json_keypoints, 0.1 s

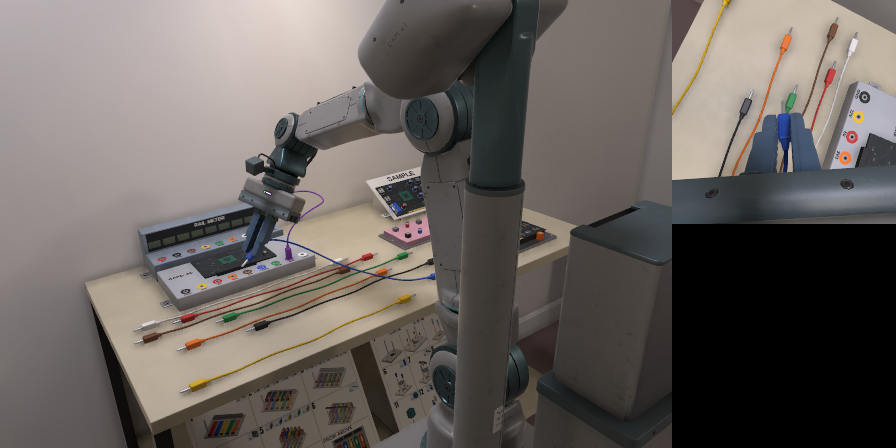R 471 163 144, -3 52 -85, 88 42 23, 11. Base. Camera -393 517 570, 78 -49 -39, -55 -84 -5
{"arm": {"points": [474.5, 100.3, 246.4, 457.4, 156.4, 140.6, 484.4, 169.5, 147.6]}, "base": [0.0, 0.0, 0.000]}

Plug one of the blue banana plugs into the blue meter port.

{"arm": {"points": [502.7, 93.5, 273.4, 494.5, 140.8, 163.0, 510.6, 151.5, 168.2]}}
